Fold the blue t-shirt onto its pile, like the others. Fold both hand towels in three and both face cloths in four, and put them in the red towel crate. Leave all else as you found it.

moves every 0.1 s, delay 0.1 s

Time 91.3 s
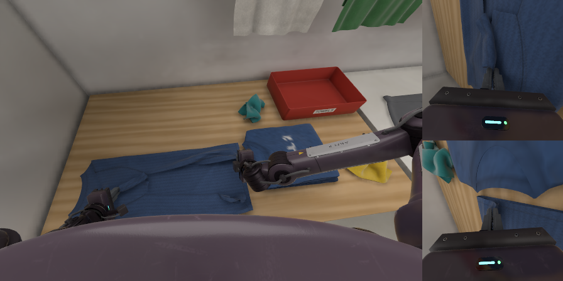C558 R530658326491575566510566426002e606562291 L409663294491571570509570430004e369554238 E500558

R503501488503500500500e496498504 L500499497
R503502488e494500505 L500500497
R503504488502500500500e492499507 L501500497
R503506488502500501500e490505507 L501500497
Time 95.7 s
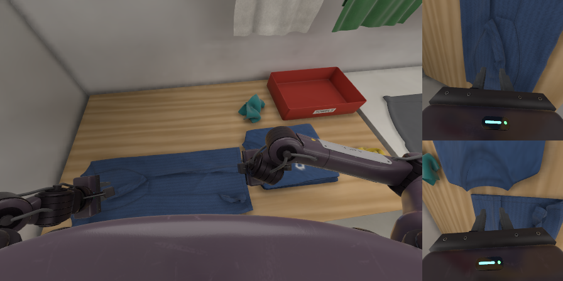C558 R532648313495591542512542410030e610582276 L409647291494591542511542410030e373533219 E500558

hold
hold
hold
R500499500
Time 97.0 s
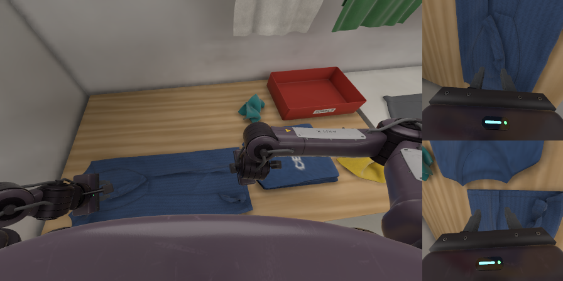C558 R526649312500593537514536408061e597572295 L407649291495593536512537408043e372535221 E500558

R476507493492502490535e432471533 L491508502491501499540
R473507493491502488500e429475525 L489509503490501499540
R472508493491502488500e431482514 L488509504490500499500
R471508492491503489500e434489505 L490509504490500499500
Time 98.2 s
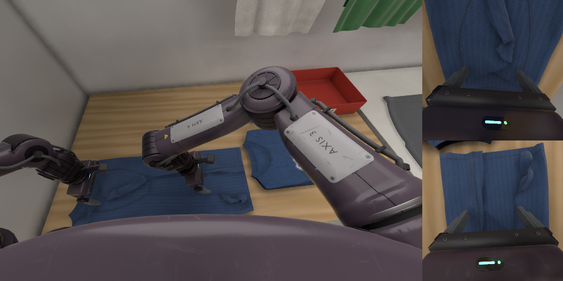C558 R497659306542591505511500401110e528555305 L396660296500600500511500401110e370550239 E500558

hold
hold
hold
hold
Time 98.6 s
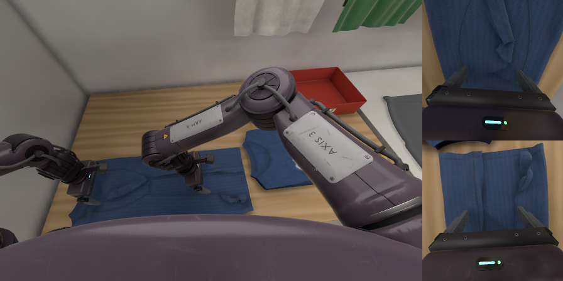C558 R496659306541591505511500401110e528555305 L395660296500600500511500401110e370550239 E500558

L500500499
hold
L501499499
hold
hold
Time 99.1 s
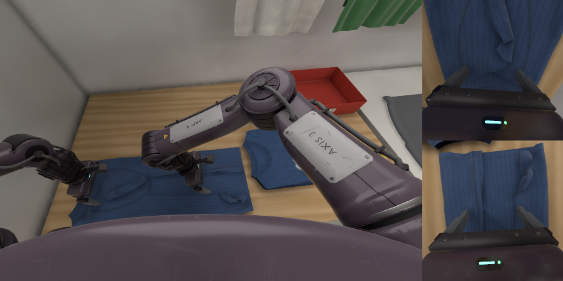C558 R496659306541591505511500401110e528555305 L395660296500600500511500401110e370550239 E500558

L501499500
R502499499 L502499501500501500500 B500500501
R503499499500501500500 L503499502 B500500504
R504500499 L504499504500501500500 B500499507
R505500499501502500500 L504499505500502500500 B500499509
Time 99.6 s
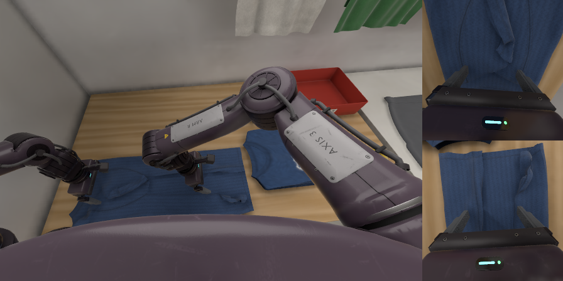C558 R497659306542591504510500401110e529555305 L396660297500600500510500401110e370550240 E500558

R507499500501503500500 L506499507500502500500 B500499511
R508499500500503500500 L507499509500503500500 B500499513
R508499499500503500500 L507499510500503500500 B500498514
R509499499500503500500 L509499511500503501500 B500498516
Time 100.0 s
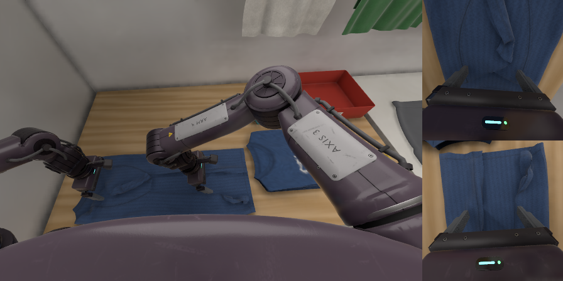C558 R500659306542591503506501400110e531555306 L398660301500600500506500400110e370552244 E500558

R511499499500503500500 L510499512501504501500 B500498518
R511500499500504500500 L511499513500504500500 B499498520
R511500499500505500500 L511499514500504500500 B499498521
R512499499500504500500 L512499514500504500500 B500498521
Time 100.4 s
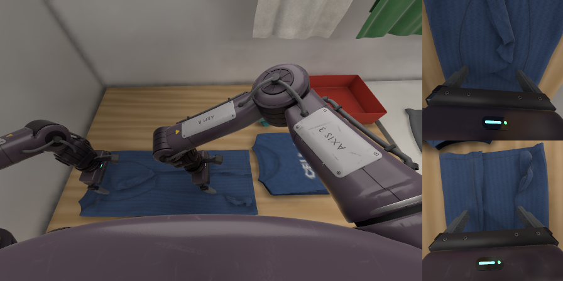C558 R504659306542591501501501400110e535555307 L402660307500600500500500400110e371556249 E500558

R512499498500504500500 L512499514500504500500 B500498522
R513500499500505500500 L513499515500505500500 B500498523
R513500498500505500500 L514499515500505500500 B500497523
R513499498500505500500 L514499514501505500500 B500497523
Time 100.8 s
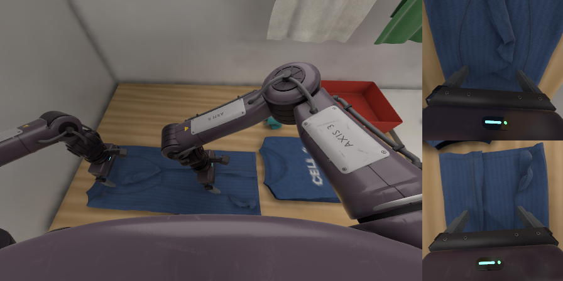C558 R509659306542591498494500400110e540555308 L408660313500600500493500400110e373560256 E500558

R513499498500504500500 L514499513501504500500 B499498523
R512499497500504500500 L514499513500504500500 B499498522
R511499497500504500500 L513499512500504500500 B500498521
R511500498500504500500 L513499512500504500500 B500498521
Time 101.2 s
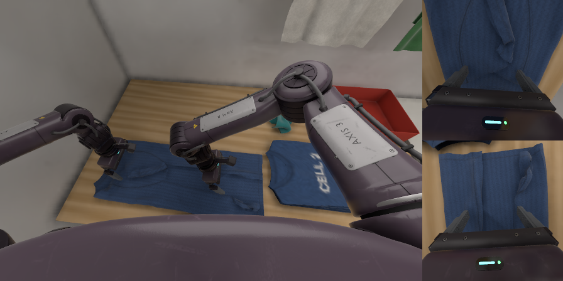C558 R514659305542591495487500401110e545555309 L413660320500600500487500401110e376563263 E500558

R510500498500504500500 L513499512500504500500 B500498520
R509500497500504500500 L512499510500504500500 B500498518
R509499497500503500500 L511499508501503501500 B500498516
R508499497500503500500 L510499507501503501500 B500499514
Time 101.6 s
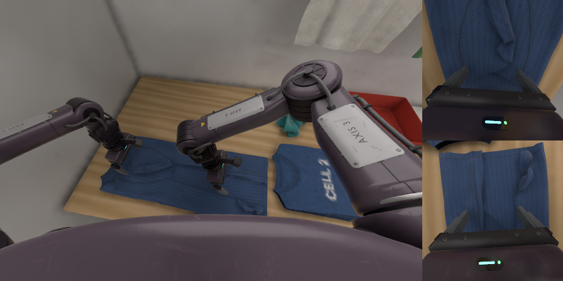C558 R518659304541591492481500402110e549555310 L418660325500600500481500402110e379566268 E500558

R507499497500503500500 L509499506500503500500 B500499512
R506500498500502500500 L507499505 B500499510
R505500498 L506499503500501500500 B500499508
R504499498500501500500 L505499502 B500499506
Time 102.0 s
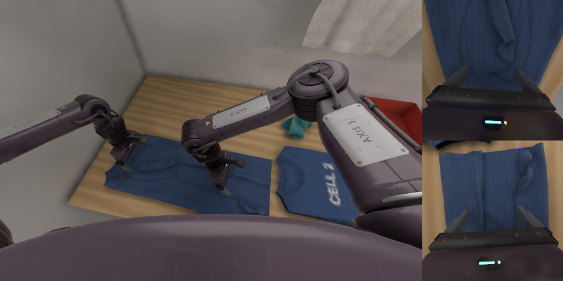C558 R520659303541591491478500403110e552555310 L422660328500600500478500403110e381567272 E500558

L503499501500501500500 B500499504
hold
R501500499
hold
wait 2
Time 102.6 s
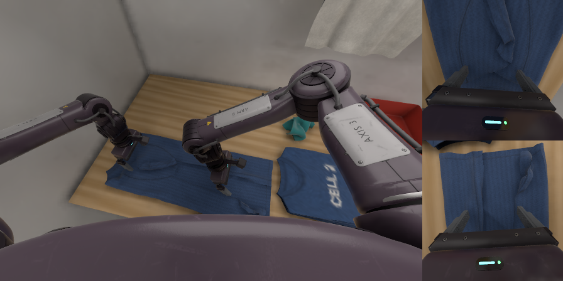C558 R521659303541591490477500403110e553555310 L422660328500600500476500403110e381567272 E500558

R501501499 L501500499
R501503499e495497500 L501502499
R501505498e491495500 L501504499
R500506499e491498500 L501506499
R500506499e494498499 L501507499
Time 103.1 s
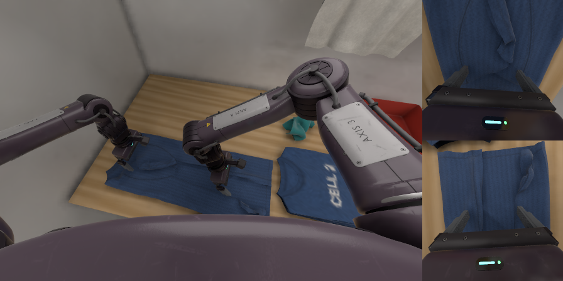C558 R521660303541591490477500403110e551554310 L422661329500600500476500403110e381568272 E500558

R501507499e494498499 L501506499
R501508499e493498499 L501506500
R501507498e493500499 L501507499
R501506498 L501506500
